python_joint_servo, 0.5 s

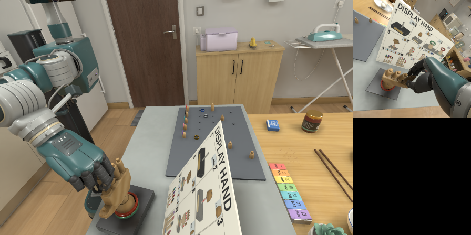R joints 88 121 -78 111 84 -63 20, 312 -576 190, 1 2 -100, 89 -46 0, 9, tips 15 35 124, 24 59 125, 6 58 125, -10 42 56, -22 41 51. Torso joints 645. Base. Camera 498 -838 513, -1 83 -55, 100 -5 -9
arm.servo_j([1.533, 2.111, -1.364, 1.930, 1.466, -1.102, 0.344])
arm.gripper.move(0.009)
arm.move_thumb(0.015, 0.035, 0.124)
arm.move_index(0.024, 0.059, 0.125)
arm.move_middle(0.006, 0.058, 0.125)
arm.move_ring(-0.010, 0.042, 0.056)
arm.move_little(-0.022, 0.041, 0.051)
torso.move(0.645)
base.move(0.000, 0.000, 0.000)

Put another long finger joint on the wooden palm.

arm.servo_j([1.528, 2.107, -1.385, 1.918, 1.466, -1.083, 0.339])
arm.gripper.move(0.000)
arm.move_thumb(0.016, 0.044, 0.121)
arm.move_index(0.023, 0.053, 0.123)
arm.move_middle(0.006, 0.055, 0.124)
arm.move_little(-0.021, 0.041, 0.051)
